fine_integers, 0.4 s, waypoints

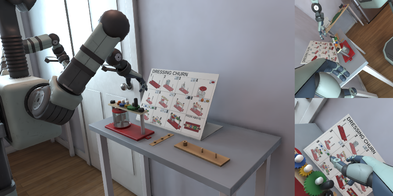R 473 -117 210, 5 1 -100, 100 0 5, 38, tips 58 52 89, 22 103 97, 5 103 104, -11 52 95. L 415 377 228, 1 0 -100, -17 99 -1, 25, tips 13 -20 104, 20 -58 105, 5 -58 105, -8 -34 55. Base. Camera -184 -902 469, 66 70 -27, 72 -69 -7
47273,-11736,21021,21978,21979,677,3813,5757,5223,8874,2231,10257,9653,498,10336,10440,-1098,5178,9493,41544,37691,22841,-2627,31216,-68,2490,1282,-2044,10446,1992,-5770,10506,508,-5817,10537,-822,-3381,5528,0,0,0

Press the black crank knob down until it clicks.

47285,-11741,21009,21974,21977,676,2044,5176,8265,6594,1917,11106,9115,319,11774,9575,-1454,11636,8724,41557,37688,22831,-2627,31215,-57,2473,1206,-2050,10447,1990,-5706,10503,506,-5820,10533,-823,-3337,5566,-3,1,0
